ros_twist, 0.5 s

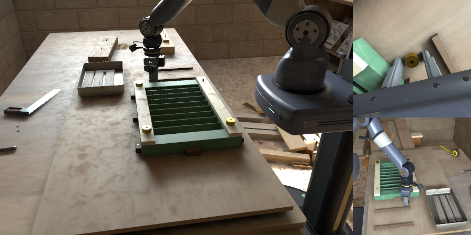R 486 -307 43, -1 0 -100, -28 -96 0, 41. Base. Camera 564 835 520, -13 -87 -48, -99 15 0

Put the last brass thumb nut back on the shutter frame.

twist: {linear: {x: 0.000, y: 0.000, z: 0.000}, angular: {x: 0.00, y: 0.00, z: 0.00}}
gripper: {position: 0.000}
cmd_vel: {linear: {x: 0.000, y: 0.000}, angular: {z: 0.000}}
